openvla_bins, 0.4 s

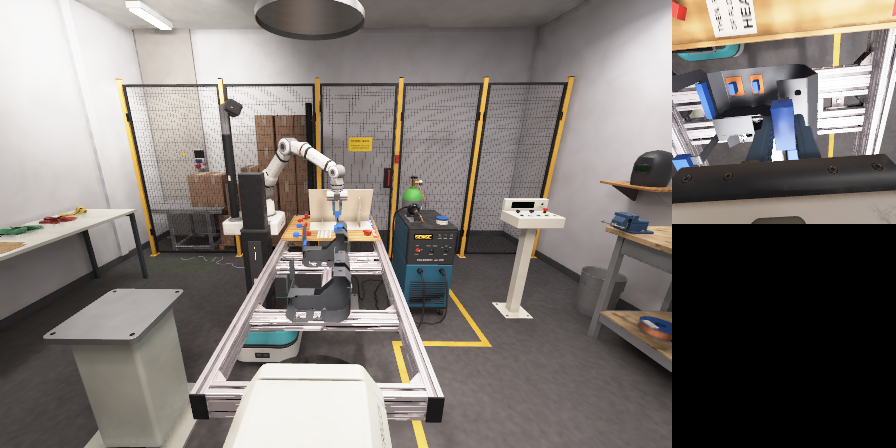R 7 -61 1536, 1 96 29, 100 0 -2, 22. Base. Camera 638, 0 -96 -30

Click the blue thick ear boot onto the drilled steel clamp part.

128 135 130 128 128 128 1 128 128 128
